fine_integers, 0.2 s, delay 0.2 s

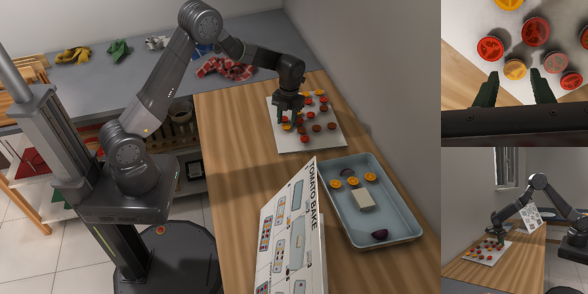R 570 285 50, -7 -13 -99, 89 -45 0, 44. Base. Camera 540 -705 938, -17 69 -71, 99 11 -13
56995,28520,5034,26100,16001,-1896,4374,0,0,0

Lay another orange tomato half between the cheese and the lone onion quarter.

57046,28502,3257,26099,15997,-1888,4374,2,-9,-2
